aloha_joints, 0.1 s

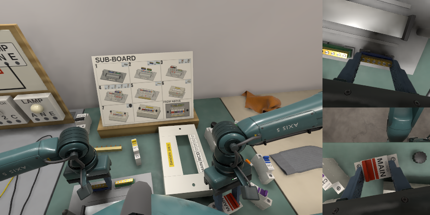R joints 95 51 -125 135 -87 75 -114, 207 -209 71, -40 -10 -91, -22 97 -1, 47. L joints 53 49 -78 124 -113 91 75, 311 169 35, -10 -1 -100, -4 100 0, 56. Torso joints 457. Base. Head -7 43. Camera 109 -11 541, 73 -9 -68, -13 -99 0
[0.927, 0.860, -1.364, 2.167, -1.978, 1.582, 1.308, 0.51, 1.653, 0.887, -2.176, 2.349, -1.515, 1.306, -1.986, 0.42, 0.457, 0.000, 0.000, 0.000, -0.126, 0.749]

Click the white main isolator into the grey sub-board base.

[0.924, 0.857, -1.368, 2.164, -1.984, 1.578, 1.299, 0.65, 1.652, 0.887, -2.178, 2.350, -1.517, 1.304, -1.983, 0.34, 0.456, 0.000, 0.000, 0.000, -0.128, 0.749]
